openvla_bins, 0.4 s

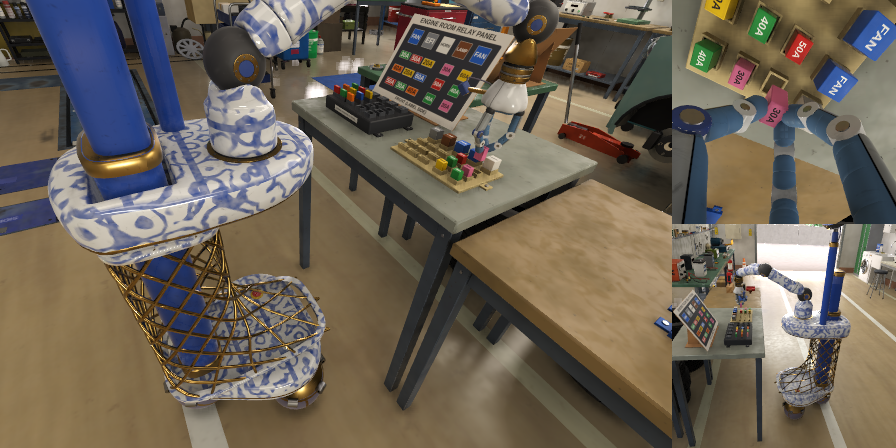R 358 -186 768, -6 77 64, 85 -30 44, 7, tips 0 -23 145, 5 3 145, -5 3 145. Base. Camera 1254, 7 -77 -63

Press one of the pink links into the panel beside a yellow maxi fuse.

101 74 142 128 128 128 47 128 128 128 128 128 128 128 128 128 128 128 128
